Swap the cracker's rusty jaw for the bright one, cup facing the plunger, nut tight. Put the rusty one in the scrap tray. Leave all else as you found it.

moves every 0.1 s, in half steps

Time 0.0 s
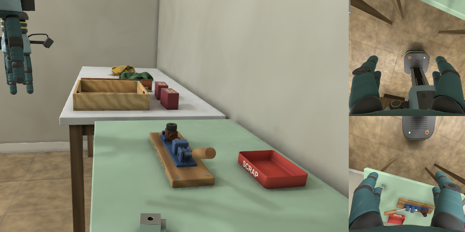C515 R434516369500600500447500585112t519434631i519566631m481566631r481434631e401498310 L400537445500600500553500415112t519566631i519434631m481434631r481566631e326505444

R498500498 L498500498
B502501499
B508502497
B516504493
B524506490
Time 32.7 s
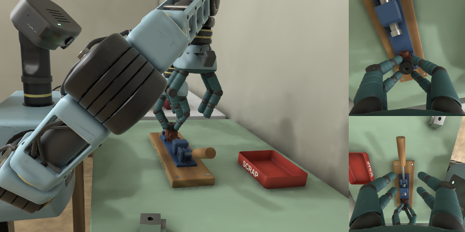C515 R513536400500600500403500475043t519471631i519530631m481530631r481470631e485514337 L503560453500600500401500516018t519517631i519483631m481483631r481517631e462527513

L498500500500638500500e516524501
L498500500500632500500
L498500500500594500500
L498500500500550500500
hold
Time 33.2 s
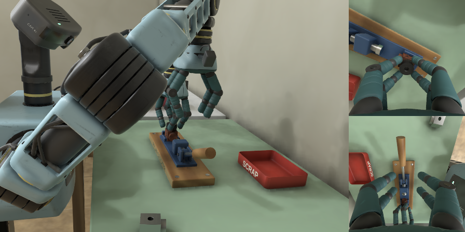C515 R513536401500600500403500475043t519471631i519530631m481530631r481470631e485513337 L503560453500600500437500577017t519517631i519483631m481483631r481517631e465532514

hold
hold
L496498500500498500500t500495500i500505500m500505500r500495500
L496498500500496500500
L498498500500492500500t500495500i500505500m500505500r500495500
L498500500500490500500t500495500i500505500m500501500r500495500
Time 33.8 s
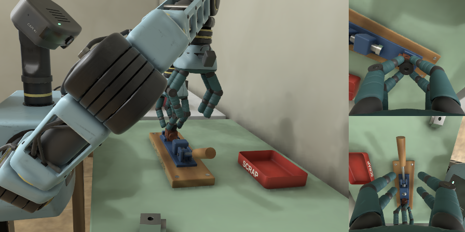C515 R513536400500600500403500475043t519471631i519530631m481530631r481470631e485513337 L503560453500600500435500576009t519512631i519487631m481486631r481513631e465532514

L498500500500484500500t500495500i500505500r500499500
L498500500500474500500t500495500i500505500
L498498500500440500500t500494500i500505500
L498498500500404500500t500499499i500502499m500502499r500498499e486478499
L498498502500376500500t500495497i500508496m500510496r500491496
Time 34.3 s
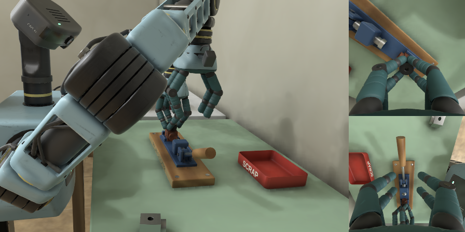C515 R513536400500600500403500475043t519471631i519530631m481530631r481470631e485514337 L503560453500600500415500553000t519507632i519492631m481486632r481512631e464530513

L498498502500364500500t500491495i500514493m500517493r500484493
L498498502500362500500t500488493i500518490m500520490r500480490
L498496502500360498500t500489494m500518491r500482491e480470498
L498496502500360498500i500516491m500516492
L498496502500360498500
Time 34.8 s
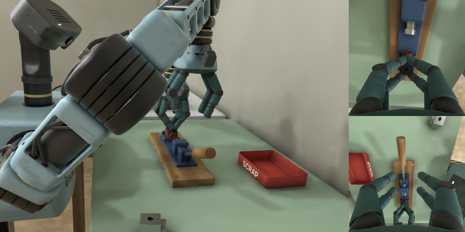C515 R513536400500600500403500475043t519471631i519530631m481530631r481470631e485514337 L503561453500600500410500456000t519506630i519494630m481491630r481508630e460524513

L496496502500362500500e479470494
L496496502500362500500
L496494502500362500500
L496494502500362500500e477468490
L494494502500362498500
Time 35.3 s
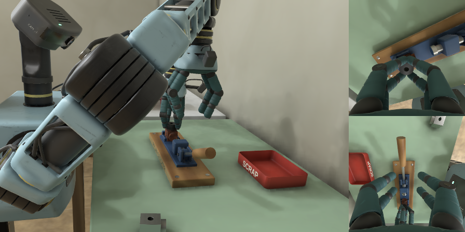C515 R513536400500600500403500475043t519471631i519530631m481530631r481470631e485514337 L504560453500600500491500400000t519506630i519494630m481491630r481508630e456518511

L494494502500362498500
L494494502500360500500e475468484
L494494502500360500500m500515493
L494494500500362500500
L494494500500362500500e474468476
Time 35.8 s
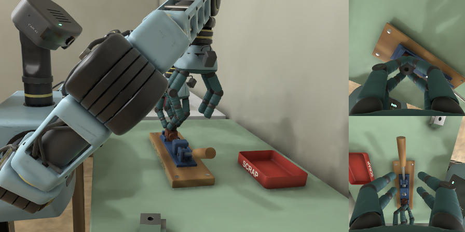C515 R513536400500600500403500475043t519471631i519530631m481530631r481470631e485514337 L504560453500600500580500440000t519506630i519494630m481491630r481509630e451511508

L494494500500362500500
L494494500500362500500
L494494500500362500500
L494494500500362500500e484480477
L494494499500360500500m500516492e493490487
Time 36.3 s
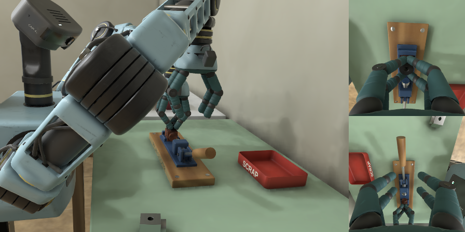C515 R513536401500600500403500475043t519471631i519530631m481530631r481470631e485514337 L504560453500600500593500537000t519506630i519494630m481491630r481509630e445505503

L496494498500360500500e501498494
L496494498500362500500e502500498
L496494498500362500500e502500498
L496494498500362500500e504500500
L496492498500368500500
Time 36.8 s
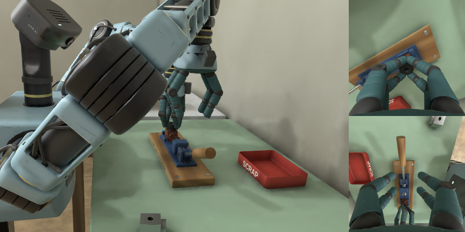C515 R513536401500600500403500475043t519471631i519530631m481530631r481470631e485514337 L503560453500600500517500599000t519506630i519494630m481491630r481509630e445505503

L496494500498406500500
hold
L498494500
hold
hold
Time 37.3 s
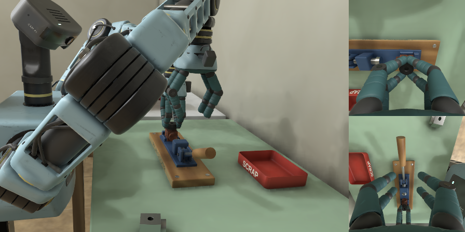C515 R513536401500600500403500475043t519471631i519530631m481530631r481470631e485514337 L503560453500600500476500597000t519506630i519494630m481491630r481508630e444504502

Lt500492496i500512494m500512494r500487494
L498494498500504500500t500497499i500504498m500504498r500496498
L498494498500514500500t500501500i500499500m500499500r500501500
L498494500500530500500t500503500i500497500m500497500r500503500
L498496500500564500500t500505500i500495500m500495500r500504500
L498496500500596500500t499509500i500491500m500492500r500506500
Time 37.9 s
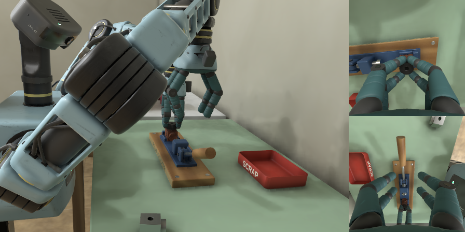C515 R513536401500600500403500475043t519471631i519530631m481530631r481470631e485514337 L503560453500600500492500600002t519509630i519491631m481488630r481513631e445505503

L498498500500620500500t499508501i500490500m500491501r500507500
L498500500500628500500
L498502500500630500500i500497500m500500501r500501500
L498500500500630500500
L496500500500630498500i500502500m500503500r500498500e521528516
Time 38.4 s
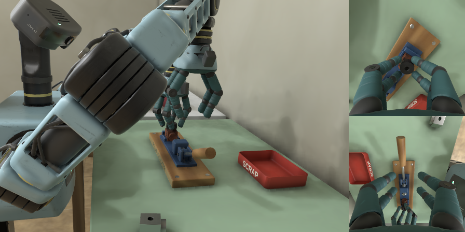C515 R513536401500600500403500475043t519471631i519530631m481530631r481470631e485514337 L503560453500600500574500567018t518516631i519482631m481482631r481518631e451511508

L496500500500630498500
L498500500500630500500
L498500500500630500500
L498500500500630500500
L498500502500630500500e519526510
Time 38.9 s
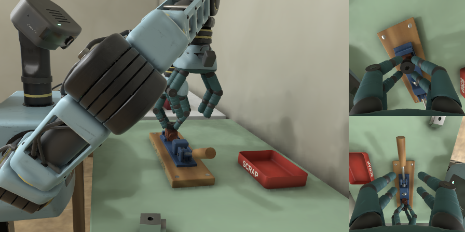C515 R513536400500600500403500475043t519471631i519530631m481530631r481470631e485514337 L503560453500600500597500477017t518516631i519484631m481483631r481517631e456518511

L498500500500630500500
L498500500500630500500
L498500500500628498500
L498500500500628498500
L498500500500630500500e516524503
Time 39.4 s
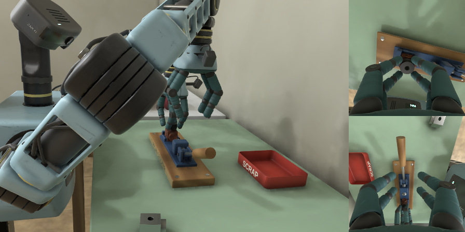C515 R513536400500600500403500475043t519471631i519530631m481530631r481470631e485514337 L503560453500600500538500407017t518516631i519484631m481483631r481517631e460524513

L498500500500630500500
L498500500500630500500e512518501
L498500500500630500500e504508502
L498500500500630500500
L498500500500624500500e498498500
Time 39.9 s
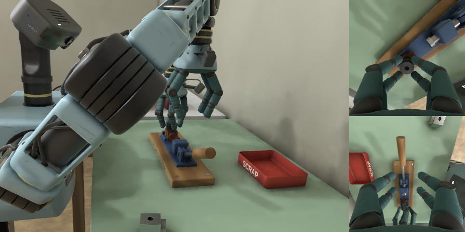C515 R513536401500600500403500475043t519471631i519530631m481530631r481470631e485514337 L503560453500600500446500416017t518516631i519484631m481483631r481517631e462527513

L498500500500588500500
L498498502500546500500
hold
hold
hold
L498500500500498500500t500495500i500504500m500505500r500496500
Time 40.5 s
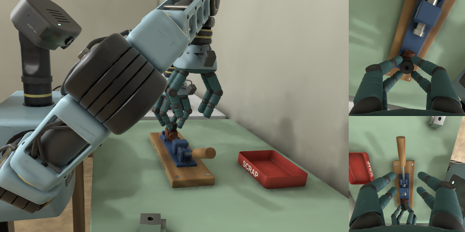C515 R513536401500600500403500475043t519471631i519530631m481530631r481470631e485514337 L503560453500600500418500443017t518516631i519484631m481483631r481517631e462527513

L498500500500496500500
L498500500500492500500m500505500r500496500
L498500500500490500500t500495500i500504500m500505500r500496500
L498498500500486500500t500501500i500504500m500505500r500496500
L496498500500476500500t500501500i500499500m500505500r500496500
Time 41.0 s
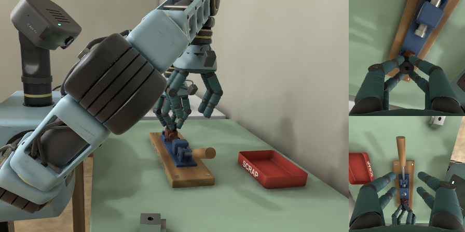C515 R513536400500600500403500475043t519471631i519530631m481530631r481470631e485514337 L503560453500600500421500438008t518511631i519488631m481489631r481511631e462526513

L496498500500442500500i500499500m500501500r500496500e490484499
L496498500500406500500r500496500
L498498500500380498500r500496500
L498498500500372500500t500499500i500501500m500503499r500499500e481472494
L498498500500370500500t500494498i500508497m500510496r500493497
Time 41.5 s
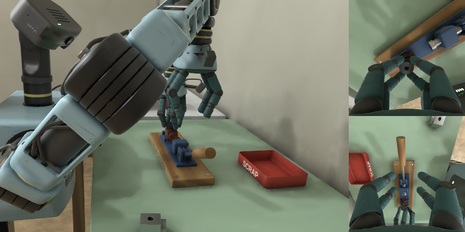C515 R513536400500600500403500475043t519471631i519530631m481530631r481470631e485514337 L503560453500600500474500403010t518513631i519487631m481490632r481507631e459522513

L498498500500368500500t500489496i500515494m500517492r500487493
L498498502500368500500t500486494i500519491m500520490r500482490
L496496502500368500500i500518491e477470488
L496496500500368500500m500517491
L498496500502368500500r500484491
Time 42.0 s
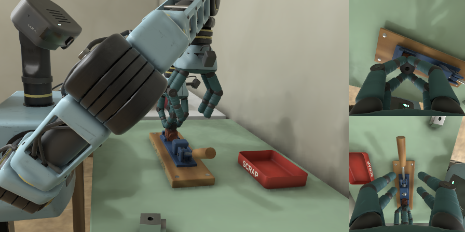C515 R513536400500600500403500475043t519471631i519530631m481530631r481470631e485514338 L503560453499600500565500424000t519508630i519492629m481497629r481505630e454516511

L498494500502368500500
L498494500502368500500e476468482
L498494502500368498500
L498494502500368498500
L498494502500368500500e474468476
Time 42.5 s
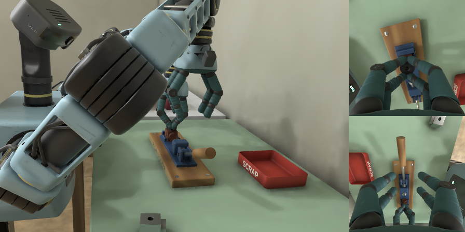C515 R513536400500600500403500475043t519471631i519530631m481530631r481470631e485514337 L503560453500600500599500511000t519508629i519492629m481497629r481505630e449510507

L496494502500368500500
L496494502500368500500
L496494502500368500500e486484481
L496494502500368500500e497496492
L496494502500370500500e500498496
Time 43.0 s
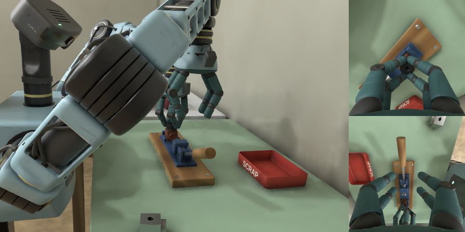C515 R513536400500600500403500475043t519471631i519530631m481530631r481470631e485514337 L503560453500600500555500583000t519508629i519492629m481497629r481505630e445505503

L496492502500370500500e500498496
L494492502500376500500e493492489
L494494502500410500500
hold
hold
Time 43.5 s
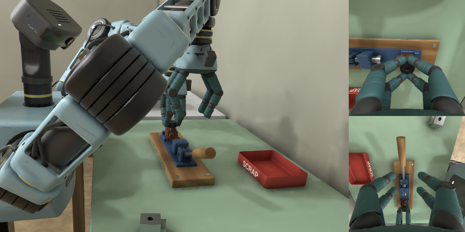C515 R513536400500600500403500475043t519471631i519530631m481530631r481470631e485514338 L503559453501600500472500596000t519507629i519492629m481497629r481505630e443503501

hold
hold
L496492502
L496482502
L496472500
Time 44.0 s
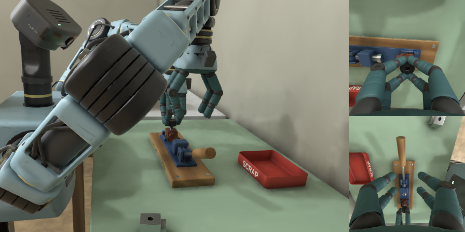C515 R513536400500600500403500475043t519471631i519530631m481530631r481470631e485514338 L503557453500600500471500596000t519507629i519492629m481497629r481505630e443503501

L494464504t499493497i500513494m500512493r500486493
L492456523t499495498i500510496m500510495r500489495
R498500502 L486452547
R495502516 L477462580e472510554
R491506537 L471476609i500511495e466524579
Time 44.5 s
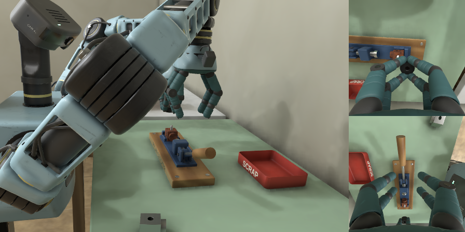C515 R513536402500600500403500475043t519471631i519530631m481530631r481470631e485514338 L501549462500600500471500596000t519508630i519492630m481497630r481505630e440503505

R485510565 L466488625t499493497i500513494m500512494r500486493
R481514588 L465492631t499492496i500515493m500514493r500485492
R477518606 L466492625t499490496i500516492m500516492r500483491e461546582
R473520615 L467494615m500516491e466548571
R474522621 L475496590i500516492
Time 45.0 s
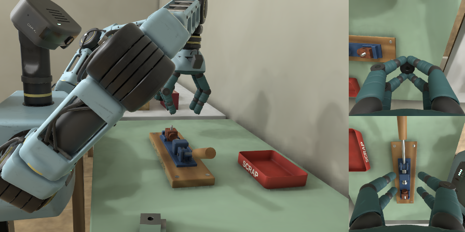C515 R509540422500600499403500475043t519471631i519530631m481530631r481470631e487510351 L494547488501600499471501596000t519507630i519492630m481497630r481505630e431512523

R474522621 L481498564r500483491
R474522621 L489496535
R474522619 Lt499492497i500514494m500513493r500485493
R474524617 L498498502t499494498i500511495m500510495r500488495
R477528610 Lt499494497r500488494
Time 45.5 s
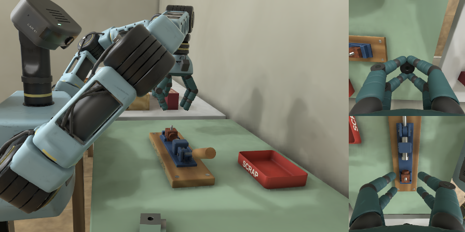C515 R504545448500600499403499475043t519471631i519530631m481530631r481470631e488510374 L493547494500600500471500596000t520507630i519492630m481497630r481505631e427515528

R481540586e490514575 Li500512495m500511495
R487548555 Lt499493497
R492550527
R497542508
R498526500
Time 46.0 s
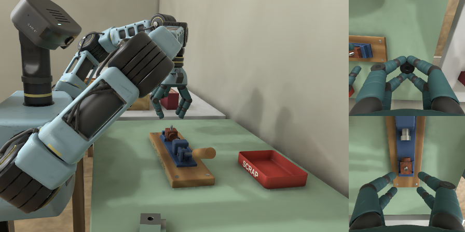C515 R502554458500600499403500475043t519471631i519530631m481530631r481470631e487513384 L493547494500600500471500596000t520507630i519492631m481497630r481505630e428515527

hold
hold
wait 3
R500500496 L500498496
hold
hold
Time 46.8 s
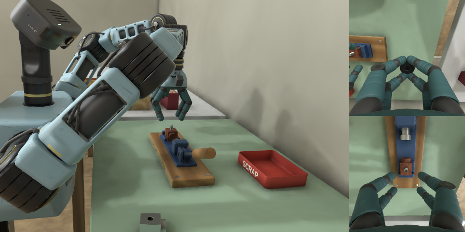C515 R502555457500600500403500475043t519471631i519530631m481530631r481470631e488513383 L493547494500600500471500596000t520507630i519492631m481497630r481505630e428515527

R500498496
L498498496
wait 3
R498500498 L500500498
Re502494500 Le502494502
Re504488498 Le500490504
Re506482498 L498500498e500484506
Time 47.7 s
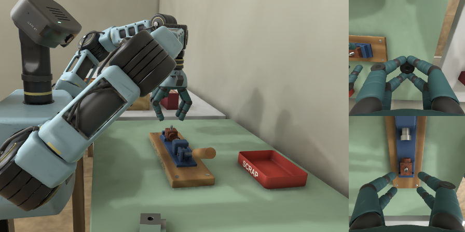C515 R502555457500600500403500475043t519471631i519530631m481530631r481470631e488512383 L493547494500600500471500596000t520507630i519492631m481497630r481505630e428514527

R500502496e510478495 Le499480508
Re510474495 Le499476510
Re512468495 Le501472512
Re512464497 Le501470512
Re514462497 Le501466514
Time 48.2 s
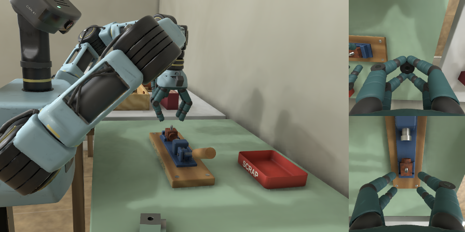C515 R502555457500600500403500475043t519471631i519530631m481530631r481470631e490506382 L493547494500600500471500596000t520507630i519492631m481497630r481505630e427509530

Re514462497 Le501464514
Re514462499 Le503464512
Re512462499 Le503464512
R498498498e512462501 Le503464510
Re512462501 Le503464510
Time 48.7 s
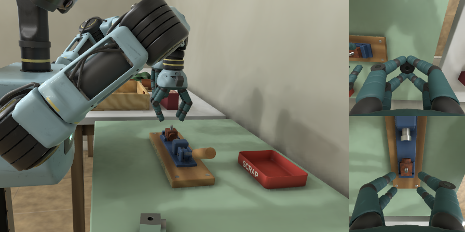C515 R502555457500600500403500475043t519471631i519530631m481530631r481470631e492497381 L493547494500600500471500596000t520507630i519492631m481497630r481505630e427501532

Re512464503 Le505462510
Re512462503 Le505462510
Re510464503 Le505464508
Re508470503 L498498496e504468506
Re508476503 Le504474506
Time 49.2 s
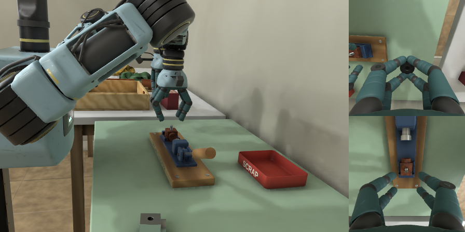C515 R502555457500600500403500475043t519471631i519530631m481530631r481470631e495489382 L493547494500600500471500596000t520507630i519492631m481497630r481505630e428493534

R498496496e506482503 L498496498e504478504
Re504486504 Le504484504
hold
hold
hold
hold
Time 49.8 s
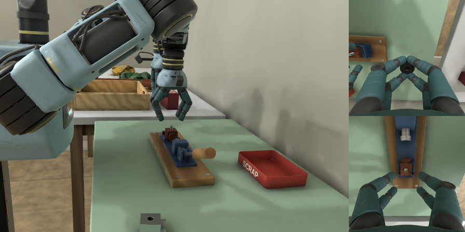C515 R502555457500600500403500475043t519471631i519530631m481530631r481470631e495487382 L493547494500600500471500596000t520507630i519492631m481497630r481505630e428490535

R500514498
R502532498
R502544498
R502546498
R500542498
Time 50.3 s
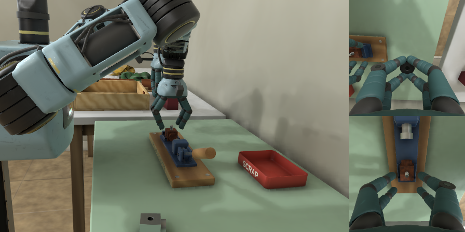C515 R502562457500600500403500475043t519471631i519530631m481530631r481470631e497489383 L493547494500600500471500596000t520507630i519492631m481497630r481505630e428490535

R500534496
R498522496
hold
hold
hold
Rt500506500i500494500m500494500r500506500
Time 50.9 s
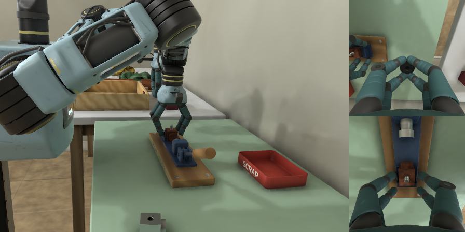C515 R502566457500600500403500475043t519471631i519530631m481530631r481470631e498490384 L493547494500600500471500596000t520507630i519492631m481497630r481505630e428490535

Rt500512500i500488500m500488500r500512500
Rt500512500i500488500m500488500r500512500
Rt500504499i500493499m500493499r500507499
Rt500513494i500478491m500479491r500521491
Rt500524488i500463479m500466480r500534480
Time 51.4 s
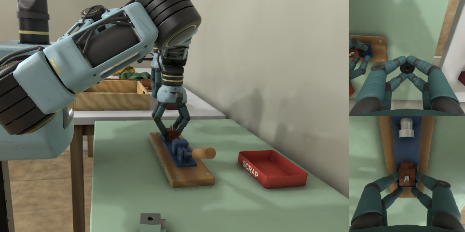C515 R502566457500600500403500475025t519480630i519521631m481512628r481488628e498490383 L493547494500600500471500596000t520507630i519492631m481497630r481505630e428490535

R500496498t500520491i500470485m500476487r500524487
R500482498t500512496i500480492m500496498r500504498
R498468498500502500500r500503499 L498498496
R498456498
R498448496
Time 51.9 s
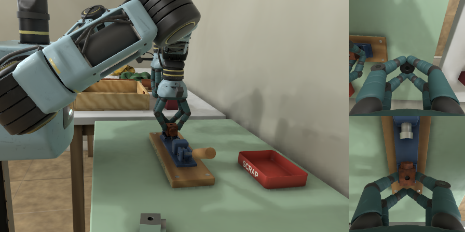C515 R502561457500600500403500476024t519480630i519521631m481506626r481494626e497489383 L493547494500600500471500596000t520507630i519492631m481497630r481505630e428490535

R498446498t500515494i500475489m500492496r500508496
R502444496t500518493i500471486m500488494r500512493
R513442489t500521491i500467483m500484491r500516491
R532444477t500523489i500464479m500481488r500519488
R565460458t500525488i500461476m500479486r500522486
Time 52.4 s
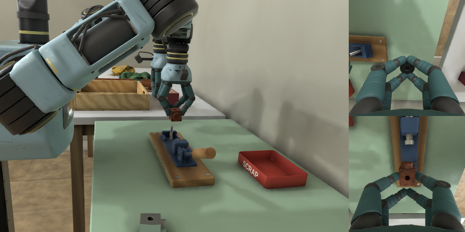C515 R506550455500600500403500476023t519481630i519520631m481505625r481495625e496486380 L493547494500600500471500596000t520507630i519492631m481497630r481505630e428490535

R590482442t500526487i500459474m500478484r500523484
R609500431
R612508428e523520458
R614512428500500498500e521522464
R612512428e520524470
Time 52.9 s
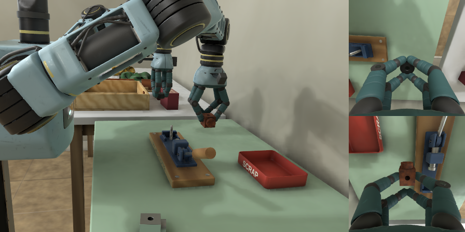C515 R529550442499600500403500476023t519481630i519520631m481505625r481495625e500489371 L493547494500600500471500596000t520507630i519492631m481497630r481505630e428490535

R612512428e520530476
R614512428e521532486
R616512428
R615512430
R607516433
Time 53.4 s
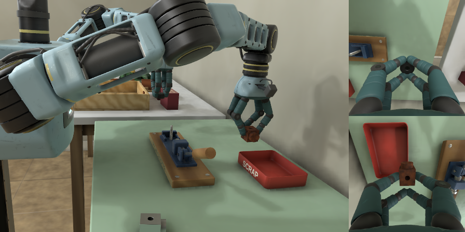C515 R554553427499600500403499476023t519481630i519520631m481505625r481495625e504496367 L493547494500600500471500596000t520507630i519492631m481497630r481505630e428490535

R595522440
R565530458
R534534477
R509524493
R500510498
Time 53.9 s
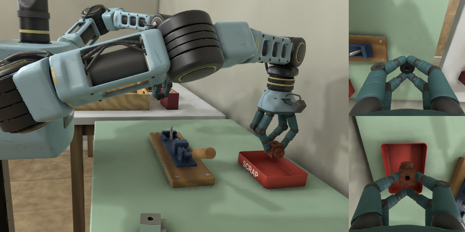C515 R565559420500600500403500476023t519481630i519520631m481505625r481495625e507503369 L493547494500600500471500596000t520507630i519492631m481497630r481505630e428490535

hold
hold
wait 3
R496498500
hold
hold
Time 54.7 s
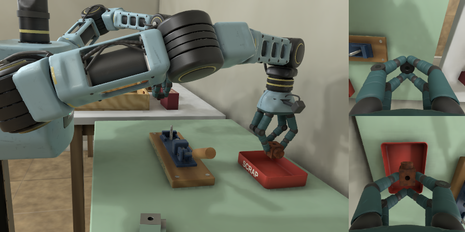C515 R565560421500600500403500476023t519481630i519520631m481505625r481495625e507503369 L493547494500600500471500596000t520507630i519492631m481497630r481505630e428490535

hold
R496510496
R498526496
R498542496
R498548498
R498544498
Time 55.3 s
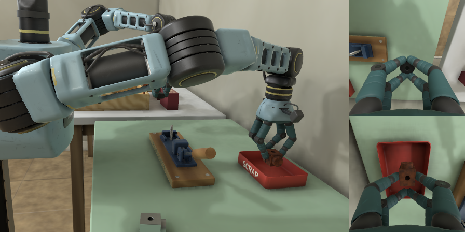C515 R565566420500600500403500476023t519481630i519520631m481505625r481495625e508505369 L493547494500600500471500596000t520507630i519492631m481497630r481505630e428490535

R496536498
R498526498
R498518498t500525488i500459472
R498510498
hold
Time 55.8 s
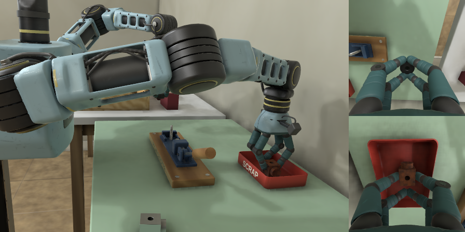C515 R565572421500600500403500476023t519481630i519520631m481505625r481495625e509508368 L493547494500600500471500596000t520507630i519492631m481497630r481505630e428490535

hold
hold
R498500498t500520492i500467482m500482489r500518489
R498502498t500507498i500488496m500494497r500506497
R498500498t500499500i500501500m500501500r500499500
R498492498t500497500i500503500m500503500r500497500
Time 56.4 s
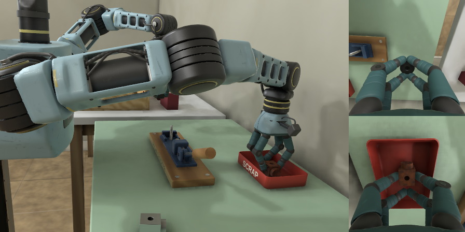C515 R565573421500600500403500476025t519480630i519521631m481506626r481494626e509508368 L493547494500600500471500596000t520507630i519492631m481497630r481505630e428490535

R498478498t500496500i500505500m500505500r500495500
R498458498t500490500i500510500m500516503r500484503
R496432498m500518504r500482504
R496408498t500495500i500504500m500517504r500483504
R498394498t500500501m500511503r500489503
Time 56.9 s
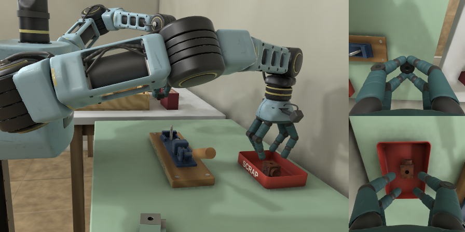C515 R565563420500600500403500476045t519469630i519530631m481523629r481477629e508504369 L493547494500600500471500596000t520507630i519492631m481497630r481505630e428490535

R496390496t500501501
R487394487500508502500m500504501r500496501
R472400474500520500500e481450486
R450424450500538500500
R428450428500554500500
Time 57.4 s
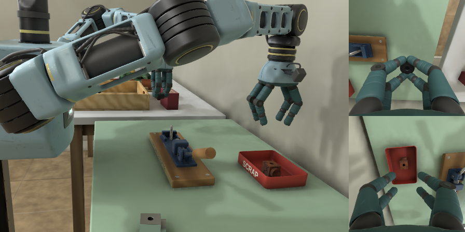C515 R561541417501600500401501486043t519470631i519530631m481529631r481471631e504495366 L493547494500600500471500596000t520507630i519492631m481497630r481505630e428490535

R412474411500566502500
R404490404500572502500
R402498404500574502500
R400502404500574502500
R400502406500574504500
